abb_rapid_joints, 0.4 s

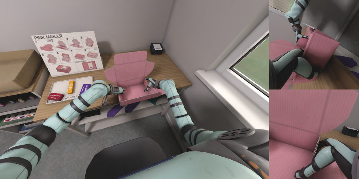R joints 15 17 7 95 64 -66 28, 535 -241 812, 17 58 -80, 99 -11 13, 81, tips 24 -13 101, 18 85 105, 3 86 105. L joints 48 22 -49 92 63 -67 -14, 501 -31 828, 38 3 -93, -8 100 0, 17, tips 14 -26 104, 18 -55 104, 3 -55 104. Torso joints 252. Base. Camera 128 -23 1369, 56 -19 -80, -28 -96 3
T_ROB_R: MoveAbsJ [15.2,17.4,7.2,95.1,64.0,-66.0,28.4], vmax, fine, tool0;
T_ROB_R: g_MoveTo 80.6;
T_ROB_R: Set_thumb [24.2,-13.4,100.8];
T_ROB_R: Set_index [17.7,85.0,105.2];
T_ROB_R: Set_middle [3.4,86.4,105.0];
T_ROB_L: MoveAbsJ [48.2,22.4,-48.5,91.6,63.4,-67.0,-14.3], vmax, fine, tool0;
T_ROB_L: g_MoveTo 17.0;
T_ROB_L: Set_thumb [13.7,-25.6,103.6];
T_ROB_L: Set_index [18.2,-55.2,104.4];
T_ROB_L: Set_middle [3.4,-55.2,103.9];
Set_torso [251.7];
Set_base [0.0,0.0,0.0];

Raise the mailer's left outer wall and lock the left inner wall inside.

T_ROB_R: MoveAbsJ [14.4,16.8,7.1,94.9,63.3,-64.1,26.0], vmax, fine, tool0;
T_ROB_R: Set_thumb [12.9,-15.6,99.8];
T_ROB_R: Set_index [17.6,83.6,105.9];
T_ROB_R: Set_middle [3.4,86.2,105.0];
T_ROB_L: MoveAbsJ [48.9,22.5,-48.7,91.5,63.9,-68.4,-13.6], vmax, fine, tool0;
T_ROB_L: g_MoveTo 0.6;
T_ROB_L: Set_thumb [14.3,-46.9,95.0];
T_ROB_L: Set_index [17.4,-41.9,99.9];
T_ROB_L: Set_middle [3.4,-47.0,100.8];
Set_base [0.1,0.1,0.0];
